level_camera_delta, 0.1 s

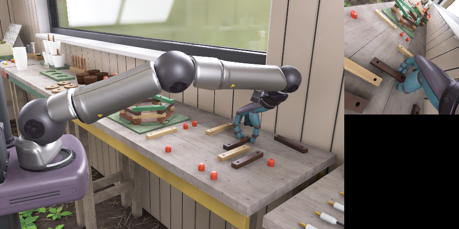R 239 405 964, 0 100 0, -63 0 77, 34, tips 15 22 125, 24 71 126, 6 71 126, -10 40 66, -22 39 60. Base. Camera 422, 0 32 95, 100 1 0

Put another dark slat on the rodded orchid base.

R500500500500500500493t500507501i498497501m498496501r500501500l500500500 B500500500
